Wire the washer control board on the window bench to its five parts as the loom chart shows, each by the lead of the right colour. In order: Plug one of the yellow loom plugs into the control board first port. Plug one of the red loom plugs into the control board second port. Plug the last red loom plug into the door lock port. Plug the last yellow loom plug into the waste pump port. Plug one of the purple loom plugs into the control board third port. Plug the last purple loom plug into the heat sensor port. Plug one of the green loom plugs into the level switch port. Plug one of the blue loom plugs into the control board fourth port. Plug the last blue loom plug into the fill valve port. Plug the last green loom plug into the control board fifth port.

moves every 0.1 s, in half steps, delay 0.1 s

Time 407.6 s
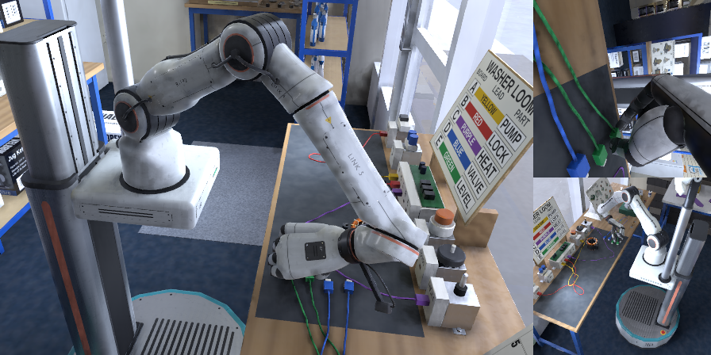C532 R517667430485574566401494484003t521548676i523583678m509562600r486557589l470557580e494550441

R517442477500526500500t501515496i502485495m500500496r500501496l500501497
R519448483502534500500t502518494i503482493m500500496r500501496l500501497
R523456487502538500500t503521493i504480492m500500496r500501496l500501497
R525464491502538498500t503524492i504478491m500500496r500501496l500501497
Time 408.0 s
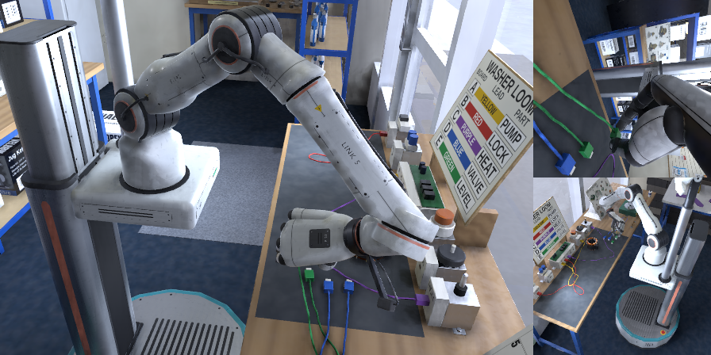C532 R523655425502575567401494509003t521548676i523583678m509562594r486558583l469558576e489547438

R528470494504538498500t503526491i504475490m500500496l500501497
R528474498504540498500m500501496r499502498
R530480498502540500500r499502498
R530482500502538500500m500501498l500500499
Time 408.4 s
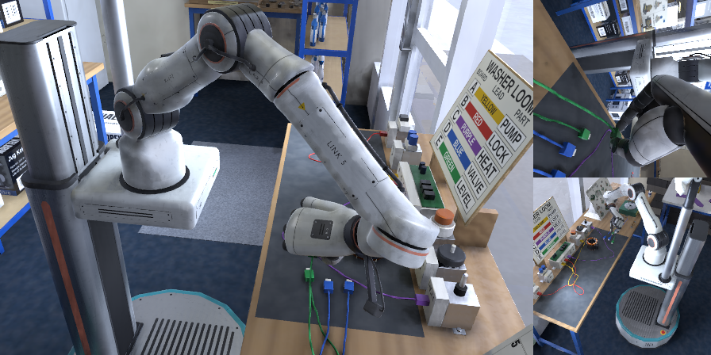C532 R529650424519574564406495534003t521548676i522583677m509563590r486560580l469559573e485546435

R530484502502538498500
R530486502502540498500
R530490502502538498500
R532492504500538498500
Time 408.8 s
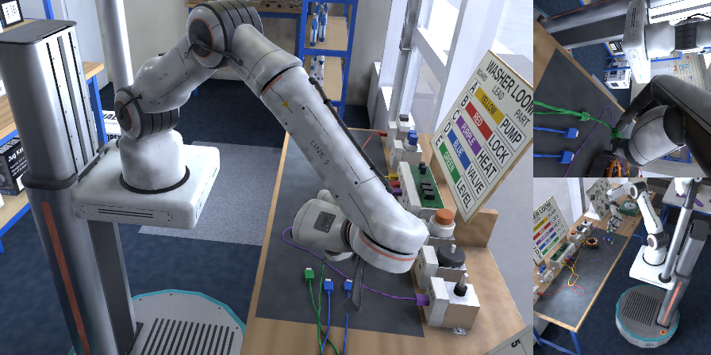C532 R537647423536574557420494559004t521548676i522583677m509564589r486560580l468559572e482544434

R532492504500538498500
R530492506500538498500
R532494506500538498500
R532496508500538498500
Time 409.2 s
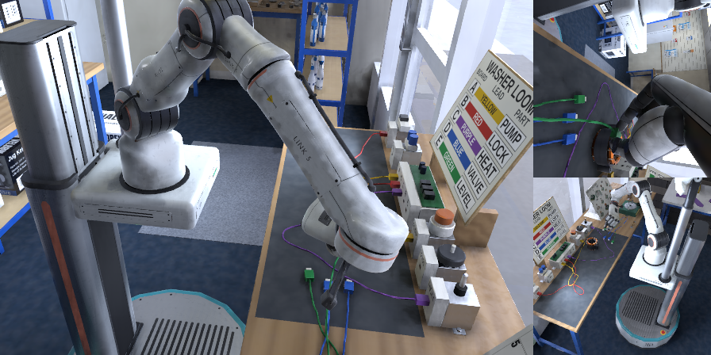C532 R547646424553574542443495582004t520548676i522583677m509564589r486560580l468559572e478539435

R534496508500538498500
R535496510500540498500
R537498512500540500500
R537500514500538500500
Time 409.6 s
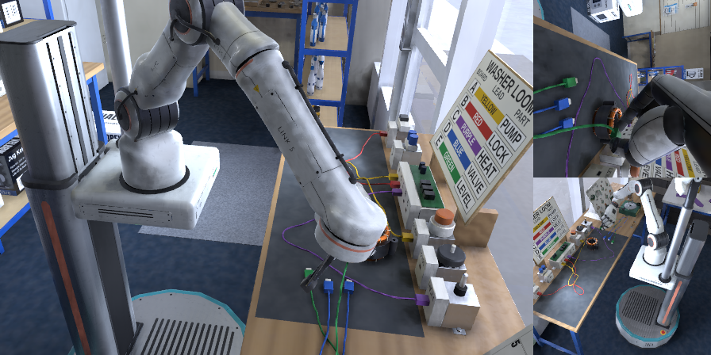C532 R555646424562574527466494594004t520548676i522583677m509564589r486560580l468559572e474534439

R539502516500538498500
R543504522498538498500
R544510531498538498500
R544514535500536498500
